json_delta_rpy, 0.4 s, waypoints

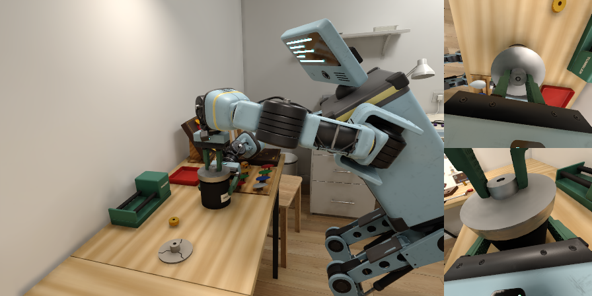R 569 262 51, 9 93 -35, 100 -10 0, 103. L 569 263 137, 1 0 -100, 100 -10 1, 33. Base. Camera 264 1026 479, 32 -89 -32, -95 -31 -6

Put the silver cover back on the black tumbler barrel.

{"right": {"position": {"x": 0.7, "y": -0.1, "z": -0.1}, "rotation": {"roll": 0.0, "pitch": 0.1, "yaw": -0.1}, "grip": 0.93}, "left": {"position": {"x": -0.2, "y": -1.0, "z": -1.2}, "grip": 0.00}}
